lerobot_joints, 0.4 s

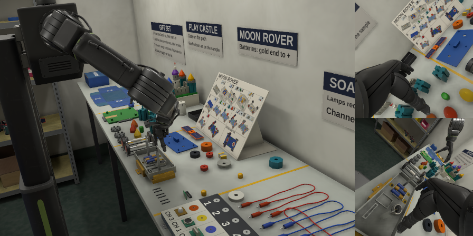R joints 48 46 -95 104 75 -33 -39, 350 -84 909, 0 0 -100, 0 100 0, 61, tips 13 -11 103, 13 89 104, 5 37 62, -8 34 56, -18 33 50. L joints 78 79 -126 111 13 -24 77, 410 357 962, 0 0 -100, -98 18 0, 81, tips 13 10 103, 18 -89 104, 3 -90 105, -11 -90 102, -24 -88 86. Torso joints 919. Base. Camera 10 -1221 1451, 33 88 -35, 92 -38 -9
{"right_j1.pos": 48.2, "right_j2.pos": 46.4, "right_j3.pos": -94.6, "right_j4.pos": 104.3, "right_j5.pos": 74.6, "right_j6.pos": -32.9, "right_j7.pos": -38.5, "right_grip.pos": 75, "right_thumb_x.pos": 13.0, "right_thumb_y.pos": -10.6, "right_thumb_z.pos": 103.2, "right_index_x.pos": 12.8, "right_index_y.pos": 88.9, "right_index_z.pos": 103.5, "right_middle_x.pos": 5.2, "right_middle_y.pos": 36.6, "right_middle_z.pos": 62.4, "right_ring_x.pos": -8.2, "right_ring_y.pos": 33.7, "right_ring_z.pos": 55.5, "right_little_x.pos": -18.0, "right_little_y.pos": 32.5, "right_little_z.pos": 49.7, "left_j1.pos": 77.7, "left_j2.pos": 79.1, "left_j3.pos": -125.7, "left_j4.pos": 111.3, "left_j5.pos": 13.2, "left_j6.pos": -23.7, "left_j7.pos": 76.7, "left_grip.pos": 100, "left_thumb_x.pos": 12.6, "left_thumb_y.pos": 10.4, "left_thumb_z.pos": 103.3, "left_index_x.pos": 17.7, "left_index_y.pos": -89.1, "left_index_z.pos": 104.2, "left_middle_x.pos": 3.4, "left_middle_y.pos": -89.6, "left_middle_z.pos": 105.2, "left_ring_x.pos": -10.5, "left_ring_y.pos": -90.1, "left_ring_z.pos": 102.1, "left_little_x.pos": -23.7, "left_little_y.pos": -87.9, "left_little_z.pos": 85.7, "t1.pos": 919.1, "forward.pos": 0.0, "left.pos": 0.0, "turn_left.pos": 0.0}

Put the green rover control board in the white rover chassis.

{"right_j1.pos": 46.8, "right_j2.pos": 59.0, "right_j3.pos": -94.3, "right_j4.pos": 110.6, "right_j5.pos": 71.5, "right_j6.pos": -27.5, "right_j7.pos": -43.1, "right_grip.pos": 48, "right_thumb_x.pos": 13.0, "right_thumb_y.pos": 3.0, "right_thumb_z.pos": 104.4, "right_index_x.pos": 12.7, "right_index_y.pos": 69.9, "right_index_z.pos": 105.1, "right_middle_x.pos": 5.1, "right_middle_y.pos": 36.8, "right_middle_z.pos": 62.4, "right_ring_x.pos": -8.3, "right_ring_y.pos": 33.8, "right_ring_z.pos": 55.0, "right_little_x.pos": -17.7, "right_little_y.pos": 32.6, "right_little_z.pos": 49.0, "left_j1.pos": 77.7, "left_j2.pos": 79.2, "left_j3.pos": -125.7, "left_j4.pos": 111.4, "left_j5.pos": 13.1, "left_j6.pos": -23.8, "left_j7.pos": 76.7, "left_grip.pos": 100, "left_thumb_x.pos": 12.6, "left_thumb_y.pos": 10.4, "left_thumb_z.pos": 103.3, "left_index_x.pos": 17.7, "left_index_y.pos": -89.1, "left_index_z.pos": 104.2, "left_middle_x.pos": 3.4, "left_middle_y.pos": -89.6, "left_middle_z.pos": 105.2, "left_ring_x.pos": -10.5, "left_ring_y.pos": -90.1, "left_ring_z.pos": 102.1, "left_little_x.pos": -23.7, "left_little_y.pos": -87.9, "left_little_z.pos": 85.7, "t1.pos": 919.1, "forward.pos": -0.2, "left.pos": 0.1, "turn_left.pos": 0.0}
